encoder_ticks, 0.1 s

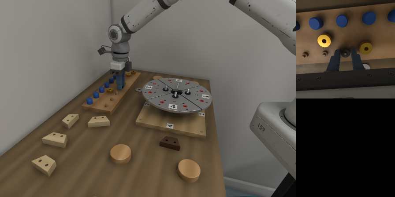R joints 34 56 72 0 52 -15, 617 -367 37, 0 1 -100, -33 -95 -1, 25. Torso joints 554. Base. Camera 575 338 388, -10 -86 -51, -99 9 6
2429,2681,2870,2053,2641,1880,25,554,0,0,2048

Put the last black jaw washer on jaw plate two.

2430,2681,2870,2053,2641,1881,0,554,0,0,2048
